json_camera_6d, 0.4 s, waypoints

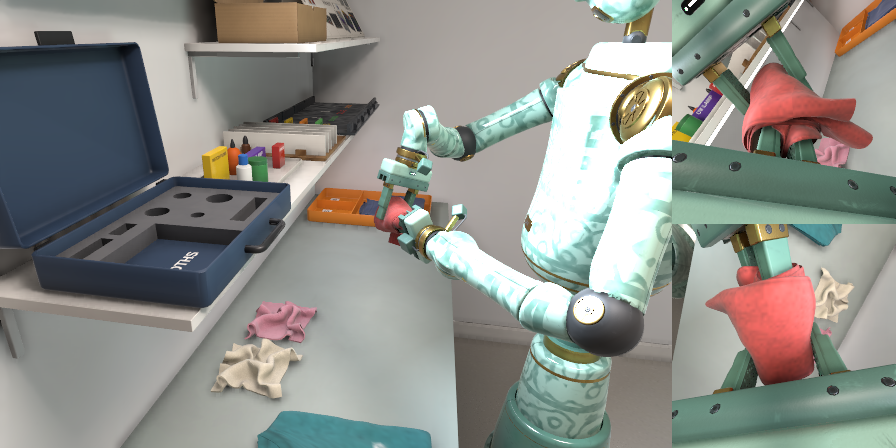R 128 -19 1067, -28 93 23, -86 -14 -49, 49. L 135 -8 1049, -42 -32 85, 39 78 49, 8. Base. Camera 1606, 0 -92 -38
{"right": {"position": [0.128, -0.019, 1.067], "rotation": [0.426, 0.333, -0.841, -0.861, -0.136, -0.490], "gripper": 0.049}, "left": {"position": [0.135, -0.008, 1.049], "rotation": [0.818, -0.539, 0.202, 0.390, 0.778, 0.493], "gripper": 0.008}, "base": [0.000, 0.000, 0.000]}

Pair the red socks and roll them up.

{"right": {"position": [0.127, -0.019, 1.068], "rotation": [0.428, 0.339, -0.838, -0.859, -0.134, -0.494], "gripper": 0.046}, "left": {"position": [0.140, -0.006, 1.040], "rotation": [0.819, -0.538, 0.199, 0.391, 0.778, 0.492], "gripper": 0.010}, "base": [0.000, 0.000, 0.000]}
